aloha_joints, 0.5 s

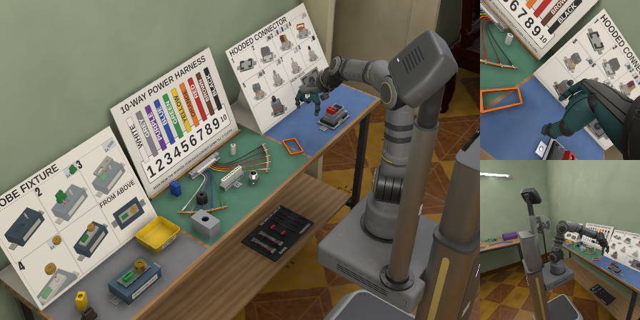R joints 67 9 36 108 26 35 -51, 469 -185 101, 1 0 -100, 100 1 1, 37, tips 12 5 104, 12 73 106, 6 36 60. Torso joints 416. Base. Camera -499 1312 1372, 49 -59 -64, -78 -63 -2
[1.173, 0.157, 0.631, 1.890, 0.451, 0.613, -0.891, 0.46, 0.012, 0.005, 0.104, 0.012, 0.073, 0.106, 0.006, 0.036, 0.060, 0.416, 0.000, 0.000, 0.000]

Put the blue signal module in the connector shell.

[0.778, 0.118, 0.676, 1.941, 0.046, 0.462, -0.186, 0.47, 0.013, 0.005, 0.104, 0.012, 0.074, 0.106, 0.005, 0.037, 0.062, 0.416, 0.000, 0.000, 0.000]
